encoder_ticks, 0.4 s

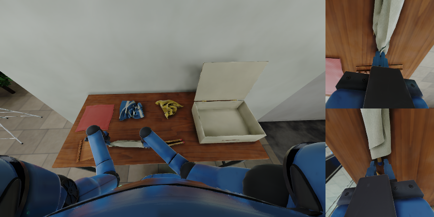R joints -45 12 81 0 -93 -42, 385 90 28, 0 0 -100, 100 -6 0, 25. L joints 31 4 90 0 -95 -123, 410 414 28, 0 0 -100, -100 3 0, 3. Torso joints 756. Base. Camera 104 -3 874, 60 -2 -80, -4 -100 0
1536,2185,2966,2049,994,1575,25,2400,2099,3075,2047,971,651,3,756,0,0,2048

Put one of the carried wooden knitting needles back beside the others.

1535,2188,2936,2049,1021,1581,25,2400,2099,3075,2047,971,650,0,756,0,0,2048
